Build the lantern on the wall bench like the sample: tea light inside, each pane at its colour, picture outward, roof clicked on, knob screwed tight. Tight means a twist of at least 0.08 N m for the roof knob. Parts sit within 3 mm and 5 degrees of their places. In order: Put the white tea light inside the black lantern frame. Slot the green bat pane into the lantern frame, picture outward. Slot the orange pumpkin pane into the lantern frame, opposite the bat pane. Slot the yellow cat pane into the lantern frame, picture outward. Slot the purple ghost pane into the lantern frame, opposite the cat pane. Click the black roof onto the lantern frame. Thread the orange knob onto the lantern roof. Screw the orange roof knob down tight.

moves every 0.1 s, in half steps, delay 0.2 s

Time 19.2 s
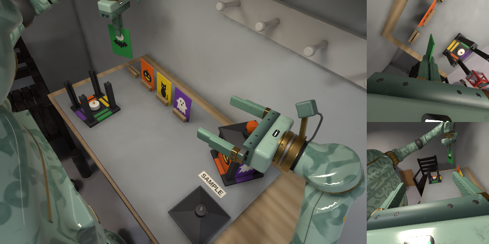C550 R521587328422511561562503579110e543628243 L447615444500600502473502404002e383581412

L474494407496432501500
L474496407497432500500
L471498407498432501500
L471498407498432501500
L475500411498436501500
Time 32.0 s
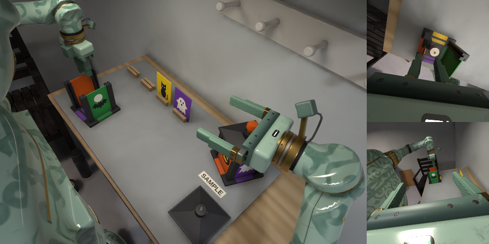C550 R521587328422511561562503578110e543628243 L429634419500600501588500453030e358586403

L608496511500438500500
L608498511500438500500
L608500511502438499500
L610500512502438499500
L610498512500438500503
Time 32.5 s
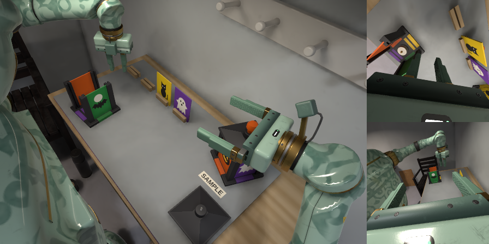C550 R521587328422511561562503578110e543628243 L459634422500600500599500511033e388585413

L610502512500436500500
L603506510502440499500
L575518508503456500500
L544530505502474499500
L518522503
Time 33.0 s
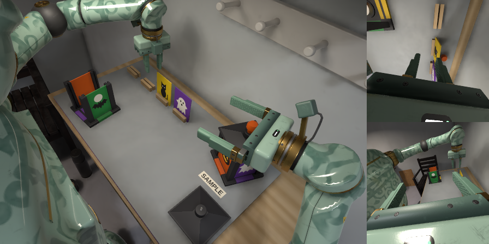C550 R521587328422511561562503578110e543628243 L487635424499600499579501561036e416587411

L503508503502498499500
hold
hold
L500506500
L500518500
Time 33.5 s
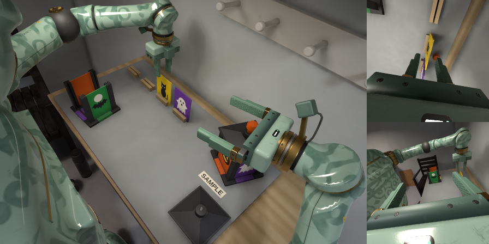C550 R521587328422511561562503578110e543628243 L489638425500600500576500565036e418589410

L502538499
L503552500502500499500
L500544500
L497528500
L497512500
